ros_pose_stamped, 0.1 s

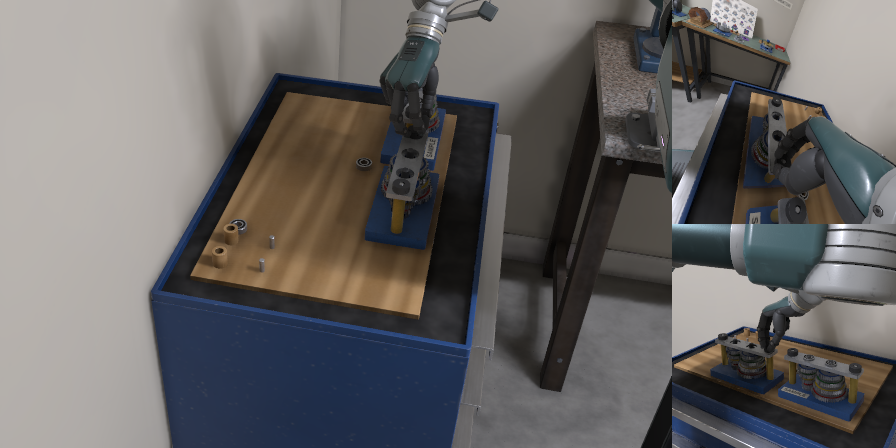R 416 -202 124, -19 17 -97, 40 91 8, 11, tips 15 34 123, 23 55 123, 2 65 125, -10 42 56, -22 42 51. Base. Camera 333 950 831, 14 -77 -62, -98 -21 3
pose: {position: {x: 0.4158, y: -0.2025, z: 0.1244}, orientation: {x: -0.197, y: -0.972, z: -0.066, w: 0.109}}
gripper: {position: 0.0112}
thumb: {thumb_x: 0.0154, thumb_y: 0.0338, thumb_z: 0.1228}
index: {index_x: 0.0232, index_y: 0.0546, index_z: 0.1228}
middle: {middle_x: 0.0019, middle_y: 0.0655, middle_z: 0.1252}
ring: {ring_x: -0.0104, ring_y: 0.0420, ring_z: 0.0562}
little: {little_x: -0.0217, little_y: 0.0416, little_z: 0.0509}
base: {forward: 0.0000, left: 0.0000, turn_left: 0.000}

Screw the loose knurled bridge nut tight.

pose: {position: {x: 0.4194, y: -0.2006, z: 0.1235}, orientation: {x: -0.163, y: -0.979, z: -0.060, w: 0.105}}
gripper: {position: 0.0000}
thumb: {thumb_x: 0.0181, thumb_y: 0.0521, thumb_z: 0.1160}
index: {index_x: 0.0226, index_y: 0.0512, index_z: 0.1216}
middle: {middle_x: 0.0039, middle_y: 0.0530, middle_z: 0.1196}
ring: {ring_x: -0.0105, ring_y: 0.0426, ring_z: 0.0562}
little: {little_x: -0.0213, little_y: 0.0417, little_z: 0.0507}
base: {forward: 0.0000, left: 0.0001, turn_left: 0.001}
